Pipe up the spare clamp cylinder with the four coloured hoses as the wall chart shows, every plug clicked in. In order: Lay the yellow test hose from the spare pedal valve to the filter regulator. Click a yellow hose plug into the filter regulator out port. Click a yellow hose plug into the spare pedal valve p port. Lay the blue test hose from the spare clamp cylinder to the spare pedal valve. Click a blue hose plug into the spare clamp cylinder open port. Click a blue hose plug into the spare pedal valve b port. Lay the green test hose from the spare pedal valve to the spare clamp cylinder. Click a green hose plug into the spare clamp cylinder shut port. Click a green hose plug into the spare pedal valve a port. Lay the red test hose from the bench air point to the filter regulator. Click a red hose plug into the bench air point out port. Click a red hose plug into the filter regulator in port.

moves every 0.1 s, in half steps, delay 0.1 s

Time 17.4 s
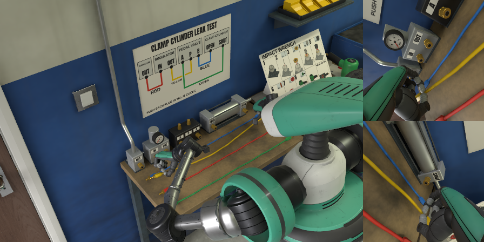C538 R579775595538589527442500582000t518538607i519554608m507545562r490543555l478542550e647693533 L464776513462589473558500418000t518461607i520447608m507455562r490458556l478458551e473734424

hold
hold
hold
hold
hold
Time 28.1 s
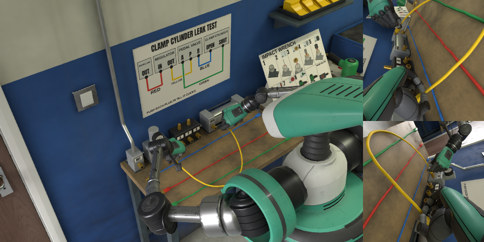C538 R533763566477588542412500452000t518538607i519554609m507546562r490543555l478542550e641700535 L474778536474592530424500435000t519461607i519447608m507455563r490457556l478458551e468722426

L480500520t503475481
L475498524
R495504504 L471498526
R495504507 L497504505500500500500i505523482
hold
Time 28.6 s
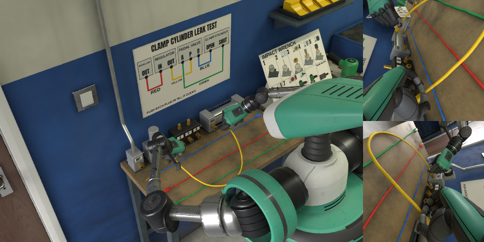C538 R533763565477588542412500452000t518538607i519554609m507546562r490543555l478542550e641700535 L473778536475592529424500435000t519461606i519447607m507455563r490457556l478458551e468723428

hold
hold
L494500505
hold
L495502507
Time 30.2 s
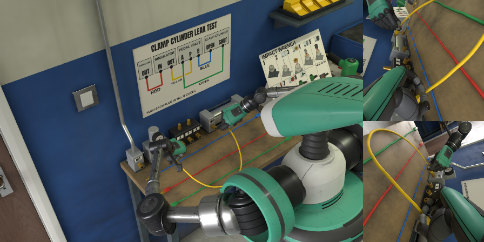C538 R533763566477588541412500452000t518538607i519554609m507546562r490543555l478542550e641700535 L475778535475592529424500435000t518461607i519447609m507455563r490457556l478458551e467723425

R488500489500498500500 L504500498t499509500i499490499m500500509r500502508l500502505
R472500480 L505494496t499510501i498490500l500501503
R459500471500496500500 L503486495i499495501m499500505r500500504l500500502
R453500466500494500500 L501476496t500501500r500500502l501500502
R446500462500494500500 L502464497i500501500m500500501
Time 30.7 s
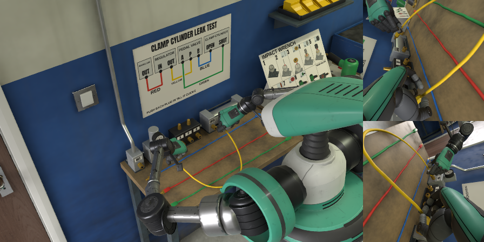C538 R528764563477588541413500451000t518538607i519554609m507546562r490543555l478542550e638701536 L475777535475592529424500435010t517471606i518436608m506457574r490460565l478461557e467723424

R443500459500494500500 L499452494t500498500l501500502
R443500459500494500500e451496507 L481456474l500500501
R446500462500494500500e452496505 L461466452502498501500l500500501
R450498464502494501500e458496504 L444478433503498502500
R454502465 L439484427505498503500
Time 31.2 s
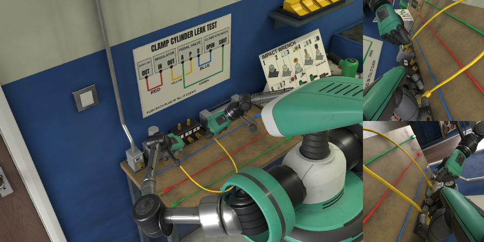C538 R514764553475588540416500446000t518538607i519554609m507546562r490543555l478542550e626701538 L472768530474592530424500435008t517469606i518436608m506457574r490460566l479461559e464719419

R459500471500496500500 L441490428505498503500e482482426
R464498474500496500500 L448494436504498505500
R469500478499496502500 L455498446502498504500
R472500480 L462500453503498502500
R479500485502498501500 L470500463503498502500
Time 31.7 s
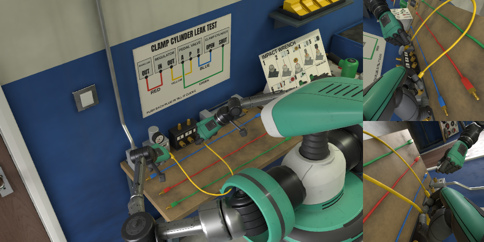C538 R504764546473588539418500443000t518538607i519554609m507546562r490543555l478542550e617701538 L458765513470590533425500433007t517469606i518436608m506457574r490460566l479461560e460715401

R482500487502498501500 L477500471
R490500493 L487500483
hold
hold
hold
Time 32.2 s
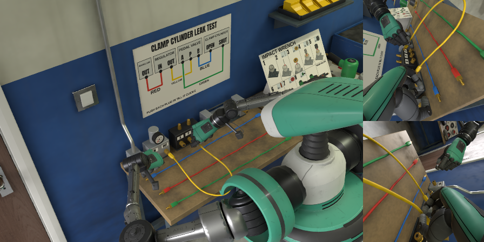C538 R500764544472588539418500442000t518538607i519554609m507546562r490543555l478542550e613702537 L453765507469589534426500433007t517469606i518436608m506457574r490460566l479461560e460714395

R507514505497494498500
R511530508493490495500
R515542510492488494500
R512542514492488494500
R511538515493488495500
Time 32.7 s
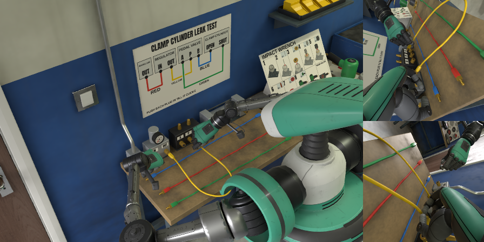C538 R502769545472590534422499438000t518538607i519554609m507546562r490543555l478542550e613705537 L453765507469589534426500433007t517469606i518436608m506457574r490460566l479461560e460714395

R507532515495490497500t501514491i503486490
R503524512497494498500t501513492i503487491
R499516509
R498508506
hold
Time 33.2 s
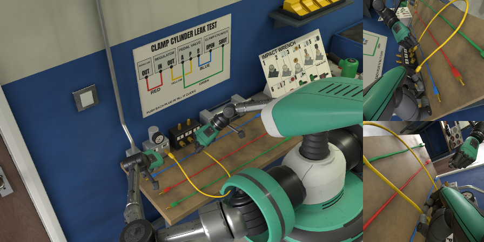C538 R503777548473592528426499432000t518538607i519554609m507546562r490543555l478542550e611711535 L453765507469589534426500433007t517469606i518436608m506457574r490460566l479461560e460714395

hold
hold
hold
hold
R496498502501498498500
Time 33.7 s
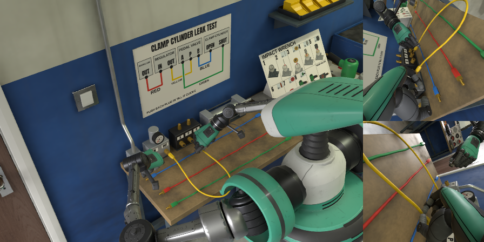C538 R503778548473592528426499432000t518538607i519554609m507546562r490543555l478542550e611712535 L453765507469589534426500433007t517469606i518436608m506457574r490460566l479461560e460714395

R492496504
R489496505500500500500
R494498505
R495500507
R496498509
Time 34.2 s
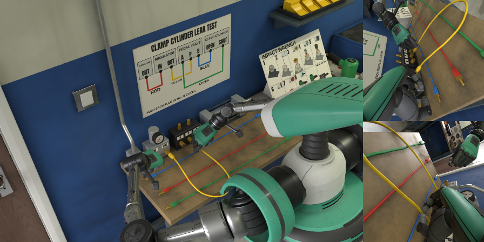C538 R501777549473592528427499432000t518538607i519554609m507546562r490543555l478542550e609712535 L453765507469589534426500433007t517469606i518436608m506457574r490460566l479461560e460714395

R496498509e490494500
R497498508
hold
Rt501514491i503486490
Rt502517489i504484488r500500501
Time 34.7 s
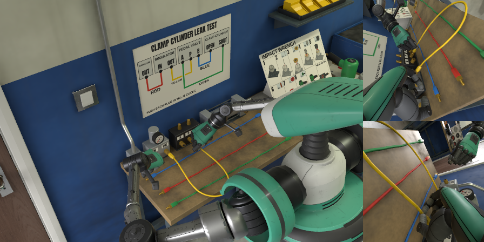C538 R501777551473592528427499432000t518538607i519554609m507546562r490543555l478542550e608711535 L453765507469589534426500433007t517469606i518436608m506457574r490460566l479461560e460714395

Rt502519487i504482486
Rt503521485i505480484
R499498504t503524482i506477481
R498500506t503525481i506476480
R496500509
R493498513
R491498516
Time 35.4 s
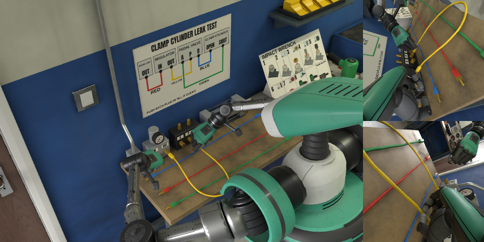C538 R501777551473592528427499432000t518539606i519554608m507546562r490543556l478542551e607711535 L453765507469589534426500433007t517469606i518436608m506457574r490460566l479461560e460714395

R493498517
R493500517
R492498519
R490498520
R488498523
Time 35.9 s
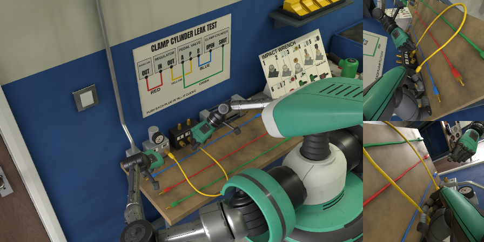C538 R500777553473592528427499432000t519539606i519554608m507546562r490543556l478542551e605712534 L453765507469589534426500433007t517469606i518436608m506457574r490460566l479461560e460714395

R487498528
R487498528 L498502503500500500500
R487500528i506476481
R485498531
R497504505500500500500t503524483
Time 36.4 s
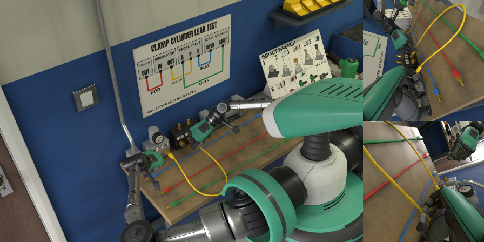C538 R499777554473592527427499431000t519539605i519554608m507546562r490543556l478542551e603713533 L453765507469589534426500433007t517469606i518436608m506457574r490460566l479461560e460714395

hold
hold
hold
hold
hold
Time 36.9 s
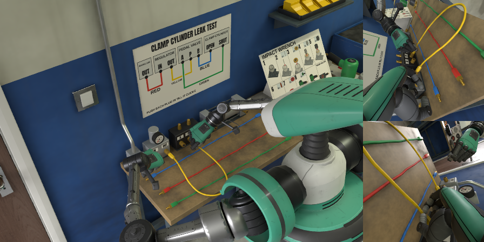C538 R499778554473592527428499431000t519539606i519554608m507546562r490543556l478542551e604713534 L453765507469589534426500433007t517469606i518436608m506457574r490460566l479461560e460714395

R499502502t503525482
R503502495
R504500491
R505502486
R504502488
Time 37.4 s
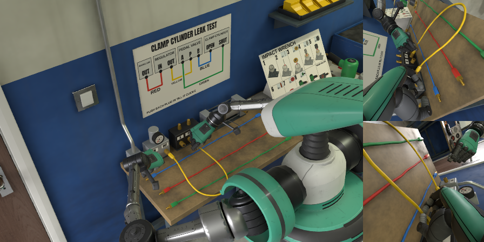C538 R499778553473592527427499431000t518539606i519553608m507546562r490543556l478542551e605713534 L453765507469589534426500433007t517469606i518436608m506457574r490460566l479461560e460714395

hold
hold
R502502494t503523483i505479482m500499501r500499500l500500501 L503496500500494500500t499506500i499495500
R501502496t501512491i503490491m500500502r500499502l500500503 L506496502498486499500t499512501i498489500
R500502497t500497499i500504498m500497507r500499505l501498506 L507494505498480499500t499516503i498485502
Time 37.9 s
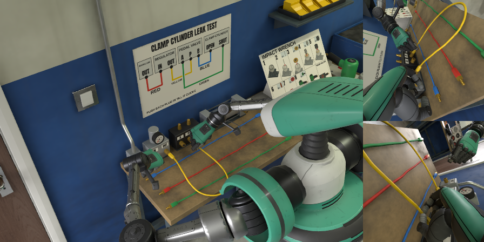C538 R500778552473592527427499432000t518539607i519554609m507545563r490543556l478542551e606713534 L453765508469589534427500432009t517470606i518435608m506457574r490460566l479461560e460714395

R500500497t499492501i499509499m500499510r500498506l501498507 L508494506498476499500t497517510i498483511
R501496496t499491502i499510500r500499504 L508492506498472499500t498515514i499486516
R502492494t500492501i499507501l500499503 L508492506497472498500t501516513i500484513
R502486497t500498499i500502500m499500502r500500502 L510492507497472498500t502518507i500487506
R502478497 L510494507497470498500t502515502i500488500
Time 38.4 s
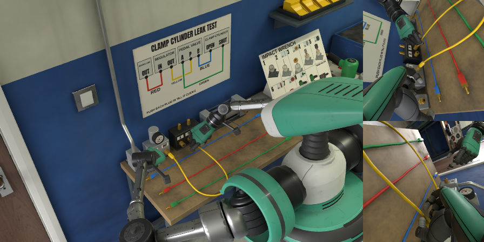C538 R500777552473592527427499431009t517530607i518564608m507544573r490541563l479539559e606713534 L454764509464590524443499418048t515496621i515409624m506457574r490460566l479461560e459713395

R502462497i500499500r500500502 L510494507496470499500t500509500i500491498
R504452498498502499500t500501500r500500502e509472509 L508494506496472499500t499505499
R514454508498508499500e520468510 L508492506498474499500
R527464514498516499500r500499501 L507494505498474499500
R535470520498520499500 L508494506498478499500
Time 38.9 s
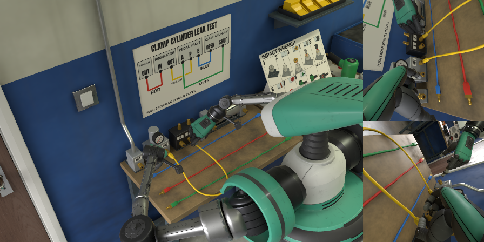C538 R501768552474593527426499433008t517530606i518563608m506543574r490541566l479539559e608707536 L456763510460591512465497407071t516511623i515395623m506457574r490460566l479461560e460714399

R533472519497522498500 L508496506498480499500
R529474518497520498500 L504496505498482499500
R523480512498516499500 L503496502497486500500
R514488508 L502496501497492500500
hold
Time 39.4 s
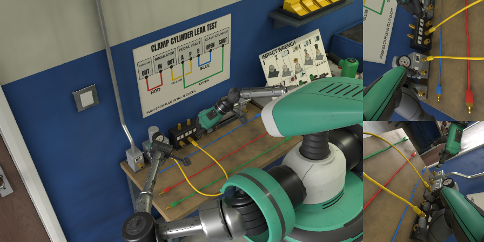C538 R509762556480593530415499447008t517531606i518563608m506543574r490540566l479539559e617702538 L458762511460592504481495402071t516512623i515395623m506457574r490460566l479461560e460715402

R500498500
hold
L500500500
hold
hold
L501502498
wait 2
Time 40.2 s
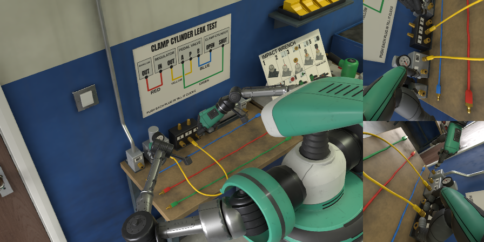C538 R509762557481593530415499447008t517531606i518563608m506543574r490540566l479539559e618702538 L458762511460592502482495402071t516512623i515395623m506457574r490460566l479461560e460715403

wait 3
R503498502500502500500t500499500i500501500
R516500509498510499500t499493501i499506500 L502500501500494500500
R532500518497520498500t499488501i499512500 L503502502500490500500
R546500525497528498500t498484504i498515503e538480502 L505504503498486499500
R554500531497534498500t497484510i498517511 L505506503498482499500
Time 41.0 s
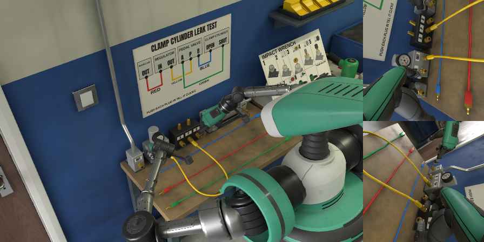C538 R514762559484594530410499455021t517522607i517572608m506543574r490540566l479539559e621701538 L458762511460592501486495401071t516512623i515395623m506457574r490460566l479461560e460716404

R559500535497536498500t498485515i498516517 L505508503498480499500
R559500535496538495500t502484513i499517513 L507508505498478499500
R560500536496538495500t503483507i501514505 L505508506497478498500e504502525
R560502536496538495500t502485501i501512499 L505508506497478498500
R560502536495538497500t499491499 L505508506498478499500
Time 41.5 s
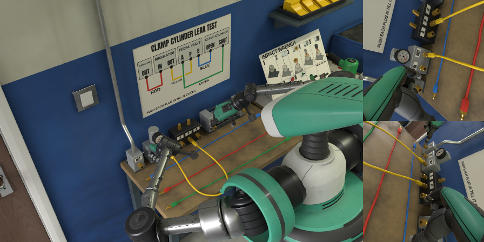C538 R529762568497595531401502486062t517495625i515601625m506543574r490540566l479539559e632697537 L459764512462592491504492400071t516512623i515395623m506457574r490460566l479461560e461718408

R559504535495538497500t498495499 L507510505497478500500
R560504536496538495500 L505508506497476500500
R559504537498538496500e530490492 L505506506497476498500
R559504537498538496500 L505508506497478498500
R559504537496538495500 L505508503498478499500
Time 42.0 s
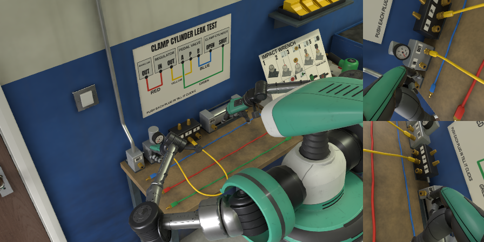C538 R545763577510596526402505520071t515488623i515604624m506543574r490540566l479539559e641695535 L461767513466592482524490404071t516512623i515395623m506457574r490460566l479461560e463720415

R560504536496538495500 L507508505498478499500
R560504536495538497500 L505508503498478499500
R560506536497538498500 L505508506497480500500
R559508537496538495500 L507506505497482500500
R561508539496538495500 L504506505498482499500
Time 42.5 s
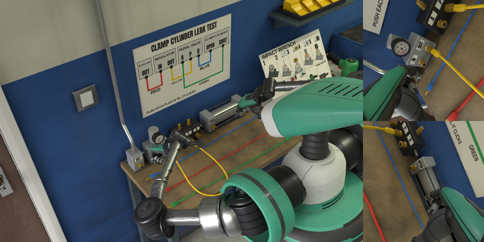C538 R560764586520596518414509551071t515488623i515604624m506543574r490540566l479539559e647695533 L462769514471592474541488410071t516512623i515395623m506457574r490460566l479461560e466722421

R558508536498536496500 L502506504498484499500
R556510532498534496500e507496497 L503506502498486499500
R549512531498530496500 L505504503498488499500
R542512527497526498500 L502502501498488499500
R535514520497522498500 L502502501498490499500
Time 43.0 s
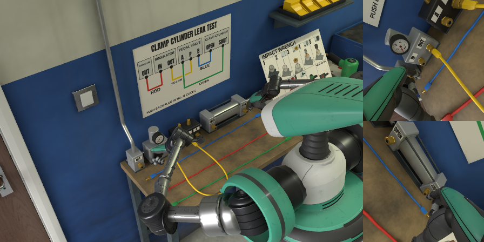C538 R574767594527596508433513573071t515488623i515604624m506543574r490540566l479539559e649695532 L463770515475592469553486416071t516512623i515395623m506457574r490460566l479461560e468723426

R527512517500518497500 L502502501498492499500
R521510512500512497500 L502502501500494500500
R513506507500506500500
R504502501500502500500
hold
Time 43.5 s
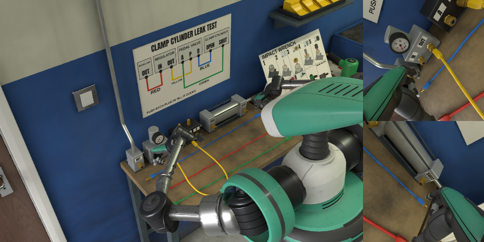C538 R580770598529596504442514580071t515488623i515604624m506543574r490540566l479539559e649696532 L464771515477592468557485419071t516512623i515395623m506457574r490460566l479461560e469724427

hold
L500500500
hold
hold
R500498500
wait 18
R489522512 L500522500
R480542520 L501542498
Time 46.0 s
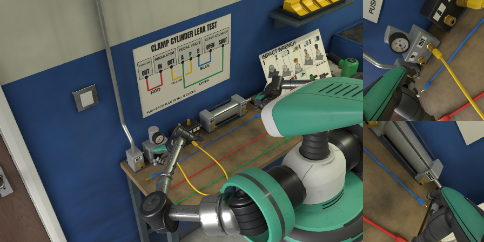C538 R580770598529596504442515580071t515488623i515604624m506543574r490540566l479539559e649696532 L464771515477592468557486419071t516512623i515395623m506457574r490460566l479461560e469724427

R483550517 L501550498
R493538507 L500540500
R501524498 L503526500e502502501
R505514493 L505514496
R508504489 L506504492
